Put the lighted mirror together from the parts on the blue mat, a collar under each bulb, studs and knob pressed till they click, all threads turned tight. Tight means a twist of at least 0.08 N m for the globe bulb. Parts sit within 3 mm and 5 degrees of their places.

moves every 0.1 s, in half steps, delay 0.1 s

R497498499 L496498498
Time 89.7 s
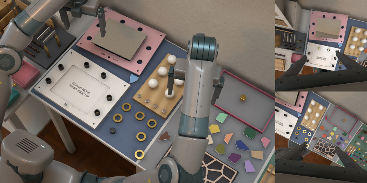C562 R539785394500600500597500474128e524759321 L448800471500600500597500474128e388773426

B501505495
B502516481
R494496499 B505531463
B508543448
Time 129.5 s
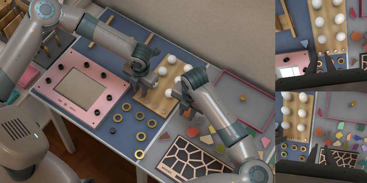C562 R541838401500600500582500442029e577783325 L498849432499600500582501442028e422749450

R499498499 L489502503
L489514503
L493528502
L496538499
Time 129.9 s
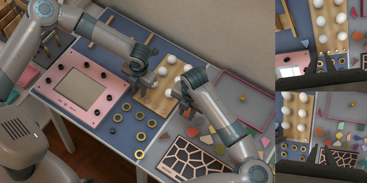C562 R541838401500600500582500442029e577783325 L497850432499600500582501442028e421749451

L499538499
L497528500
L497516500
hold
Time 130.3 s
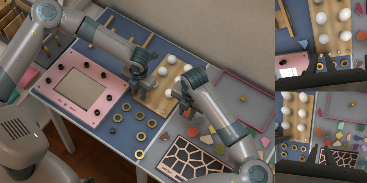C562 R541838401500600500582500442029e577783325 L497857432499600500582501442028e422754451

hold
hold
L499498499500500500479
hold
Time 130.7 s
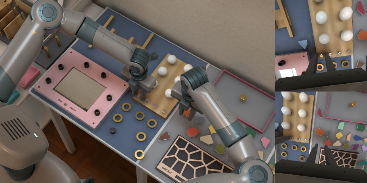C562 R541838401500600500582500442029e577783325 L496858432499600500582501442028e422754451

hold
hold
R493498502 L496480499
R486502506 L496446499e493468496
R479504511 L481424512
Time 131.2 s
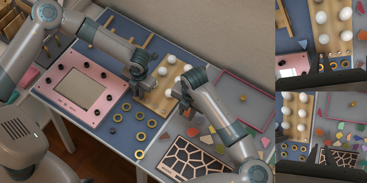C562 R540838401500600500582500442029e577783326 L496857432499600500582501442014e422754451

R474506514 L452426535
R470508519 L422450554
R467510522 L406474566e404484535
R466512523 L401492572e403494534
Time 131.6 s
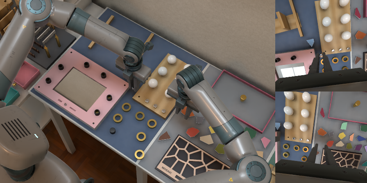C562 R537840404500600500582500442029e576784329 L490845437500600500582501442014e412746454

R464512522 L399500574e404500529
R466512520 L398504572e401506527
R464512522 L398502572e399508523
R466514520 L398502572e400508518
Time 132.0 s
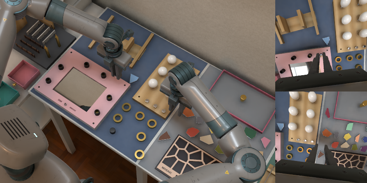C562 R531842408500600500582500442029e574785335 L472845450500600500582500442014e394745460

R466518520 L398502572e402510514
R470520519 L398502572e403512510
R471522517 L398502572e404512505
R475522516 L399504571
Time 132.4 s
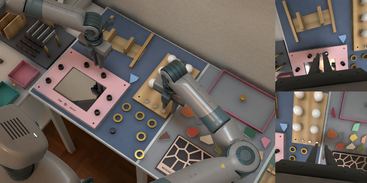C562 R525845412500600500582500442029e571788341 L454845464500600500582500442014e375746462

R479522511 L401504572
R486522506 L401506572
R492520503 L402510571e425520494
R496516502 L415520559e440520495
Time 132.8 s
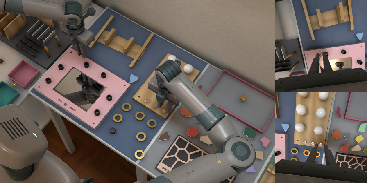C562 R521850415500600500582500442029e569791345 L434847479500600500582500442014e353750462

R499512499 L439528542e464520498
R501508499 L466528523
R501504499 L486516509
hold
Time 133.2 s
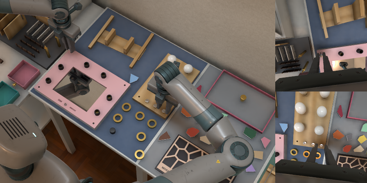C562 R521853415500600500582500442029e569792345 L424851486500600500582500442014e348752461

hold
hold
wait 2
R501498496 L503496497
L504496496
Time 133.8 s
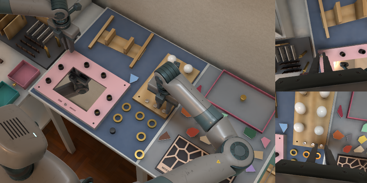C562 R521853415500600500582500442029e569792345 L423852486499600500582501442014e348753461

hold
hold
hold
R501512499
R501524499
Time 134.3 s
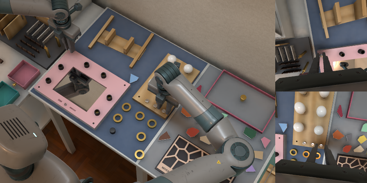C562 R521853415500600500582500442029e569792344 L424852486499600500582501442014e348753461

R500528497
R499522499
R499512499
hold
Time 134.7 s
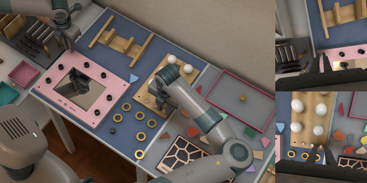C562 R521857415500600500582500442029e568795344 L424852486499600500582501442014e348753461

hold
R500498497500500500479
hold
hold
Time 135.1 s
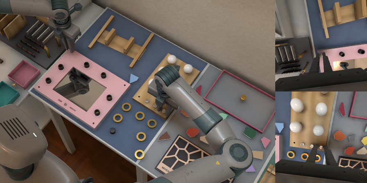C562 R521858415500600500582500442015e568795344 L424852486499600500582501442014e348753461

hold
R499492499
R499462499
R493432505
R467426524
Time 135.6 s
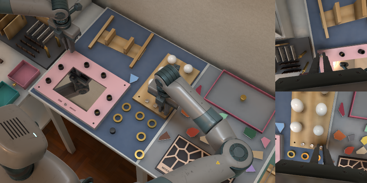C562 R521854415500600500582500442014e569792345 L424852486499600500582501442014e348753461

R433444548
R410472567e444486595
R401494575e432492603
R399506576
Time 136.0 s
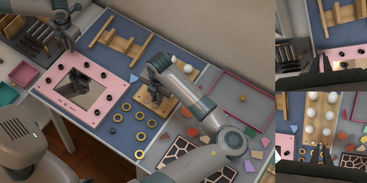C562 R512846422500600500582500442014e563789355 L424852486499600500582501442014e348753461

R398510575
R399512574
R405516570
R422522557
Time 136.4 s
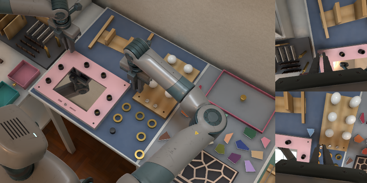C562 R493847436500600499582499442014e549789373 L424852486499600500582501442014e348753461

R446524540
R471518520
hold
hold
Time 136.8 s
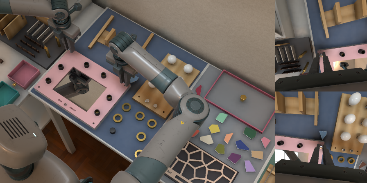C562 R482852445500600500582500442014e538791381 L424852486500600500582500442014e348753461

hold
hold
hold
R501498496 L500500497
R501500496 L500502497
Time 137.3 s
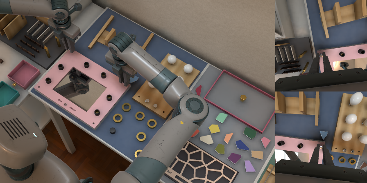C562 R482852445500600500582500442014e538792382 L424852486499600500582500442014e348753461

R501504496 L500504497
R501508496 L500508497
R500510497 L501510499
R500512497 L501510499e503518505
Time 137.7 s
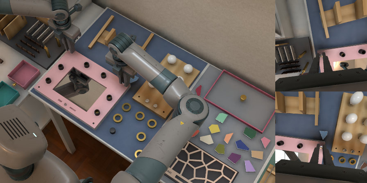C562 R482853445500600500582500442014e538792381 L424853486499600500582500442014e348754462

R500512497 L500510497e500524506
R500510497 L500510497e500528506
L500508497
R500502497
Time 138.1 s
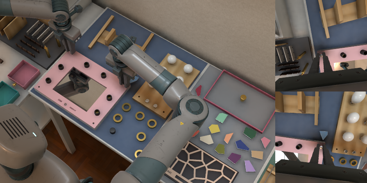C562 R482855445500600500582500442014e538793381 L424855486499600500582500442014e348757462

hold
hold
R500498497500500500510 L500498497500500500510
R500498497500500500508 L500498497500500500508
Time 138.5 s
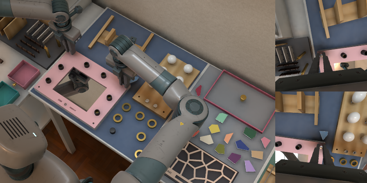C562 R482856445500600500582500442014e538794381 L424856486500600500582500442014e347758462

hold
hold
R501490499 L503490497
R501478499 L503478497
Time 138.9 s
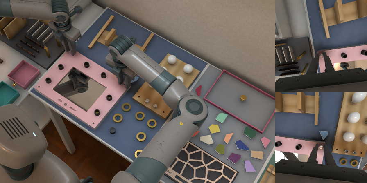C562 R482856445500600500582500442024e538794381 L423856486500600500582500442022e347758462

R500474497 L501472499
hold
hold
R501498499 L500498497
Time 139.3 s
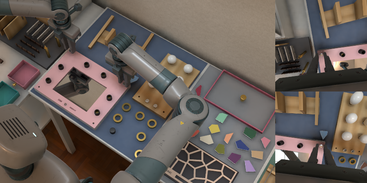C562 R482852445500600500582500442022e538792381 L424852486500600500582500442022e347756462

R501498499500500500478 L500498497500500500478
hold
hold
hold
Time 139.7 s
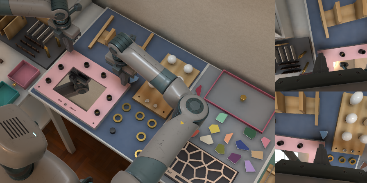C562 R482852445500600500582500442000e538792381 L423852486500600500582500442000e347756462

R501500499
R501506499 L501504499
R501512499 L501512499
R500516497 L500518497
R500518497 L500518497
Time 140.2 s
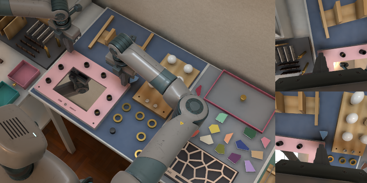C562 R482854445500600500582500442000e538792381 L424854486500600500582500442000e347757462

R500522497 L500520497
R500526497 L500524497
hold
hold
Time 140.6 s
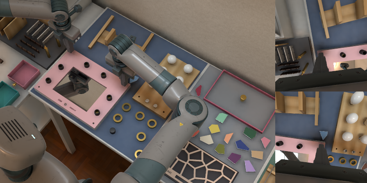C562 R482854445501600501582500442000e538793381 L424854486500600501582500442000e347758462

hold
R500492497 L501484496
R504462493 L508450491e501474496
R524438479 L538432470e524458497
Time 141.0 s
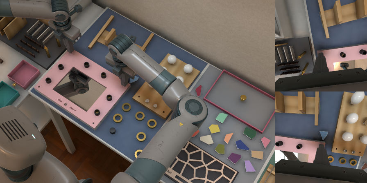C562 R482854445500600500582500442000e538793381 L424854486499600500582500442000e348758462

R549424458e549458466 L570434442
R573444439e565470448 L595464421
R587468433e573484434 L606488418
R591486431e574492426 L609504420
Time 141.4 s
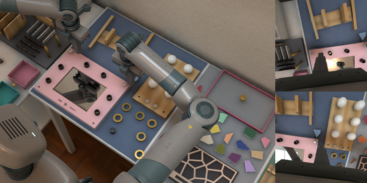C562 R491843438500600501582500442000e545787376 L436844477500600500582501442000e355750462

R591490431500500500528 L608508422500500500528
R590490430 L606508418
R591490428 L607506416e613502497
R591492428 L607506416e616502491
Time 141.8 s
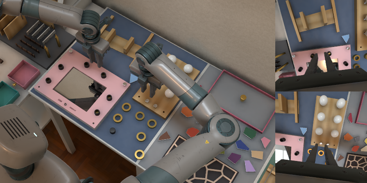C562 R508841426500600501582501442028e559786362 L456846463499600500582501442028e373750463

R592492430 L607508419e618504485
R592492430 L606508420e618510479
R591492431 L606508420e618512474
R590492430 L606508420e614514468
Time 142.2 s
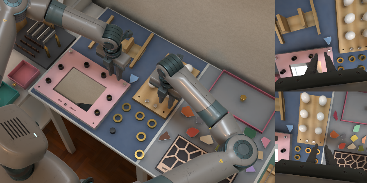C562 R525840413500600501582501442028e570785345 L475847448499600500582501442028e394749461

R588492431 L606508420e614516463
R586490434 L605508419e614520457
R577492440 L599512422e606520453
R558494453 L580518437
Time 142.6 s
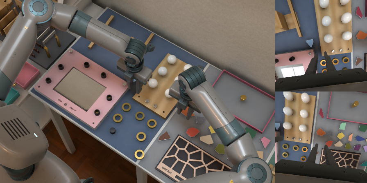C562 R543838400500600501582501442028e578783323 L497849432499600500582501442028e420752452

R538496470 L557522457
R516496485 L528516477
R505496494 L511508491
hold
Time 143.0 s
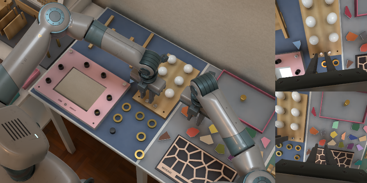C562 R548838396500600501582501442028e579783318 L505853426499600500582501442028e428755448

hold
hold
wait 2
R496498502 L494498500
L493500502
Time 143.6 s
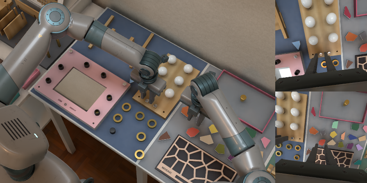C562 R548838396500600501582500442028e579783317 L505853426499600500582501442028e428755448

R496498502
hold
hold
hold
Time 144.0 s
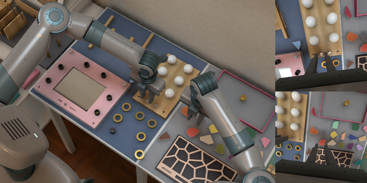C562 R548838396500600501582500442028e579783318 L505853426499600500582501442028e428755448

L499510499
L499522499
L499526499
L497522497
L497512497
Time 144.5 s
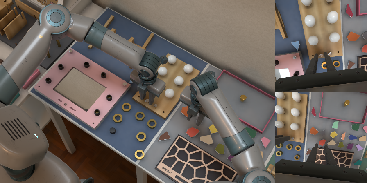C562 R548838396500600501582500442028e579783318 L505856426499600500582501442028e429757448

hold
hold
L497498500500500500479
hold
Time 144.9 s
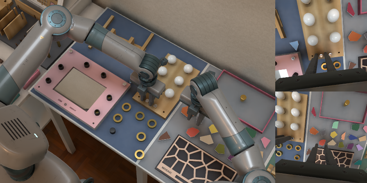C562 R548838396500600501582500442028e579783318 L505858426499600500582501442028e429759448

hold
hold
L497492500
L496460499
R494498500 L489428501e483456501
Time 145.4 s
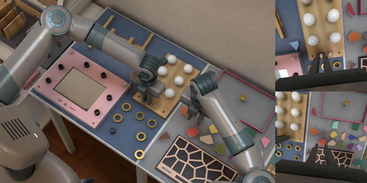C562 R548838396500600501582500442028e579783318 L505858426499600500582501442014e429759448

R486500506 L452422505e454444515
R474502514 L411440512e421448531
R462506525 L381468517
R454508531 L369488520
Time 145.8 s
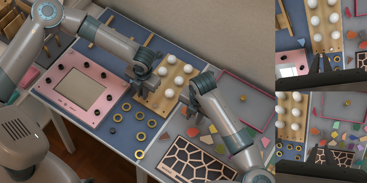C562 R546839397500600501582500442028e578783320 L498846427500600501582501442014e421749451

R449510533 L367500520
R451510531 L365506519e386490535
R449510533 L365506519e381492531
R448510534 L365504519e378494525
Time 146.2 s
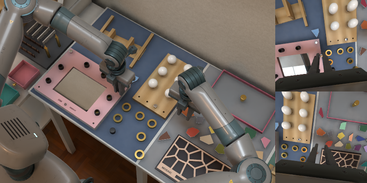C562 R538841403500600500582500442028e576785328 L474845431500600500582500442014e400746458

R448510534 L365504519e375500520
R448510534 L365504519e373502513
R449510533 L365506519e367506507
R449510533 L366504517e365508500
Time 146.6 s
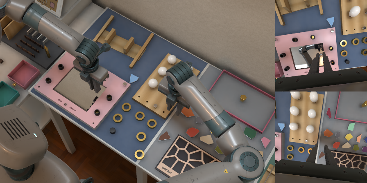C562 R529843409500600500582500442028e573787337 L450846435500600500582500442014e377745462

R449514533 L367504520e362512492
R451516534 L368504519e356516484
R454520531 L368506519
R458522529 L368506519e345550466
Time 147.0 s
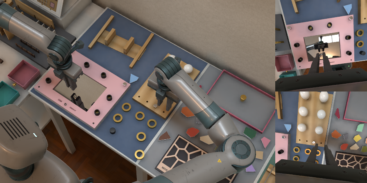C562 R519846416500600500582500442028e567789348 L423847439500600500582500442014e344748459

R467526522 L368506519
R475526516 L372510517
R485524508 L397516513e381552450
R493518502 L428520508e420552463
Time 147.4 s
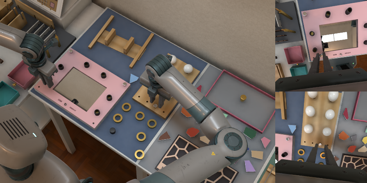C562 R513850420500600500582500442028e564791352 L403849442500600500582500442014e322756452

L462516504
R503504497
hold
L500498497
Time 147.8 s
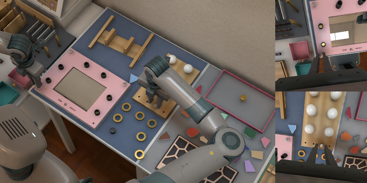C562 R513853421500600500582500442028e564793353 L393852444499600500582500442014e311762447

hold
R499498499
hold
R501500499 L503498497
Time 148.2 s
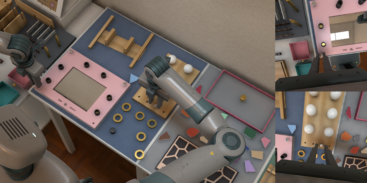C562 R513853421500600501582500442028e564793353 L393852444499600500582501442014e311762447

R503500497
L503498497
L503496497
hold
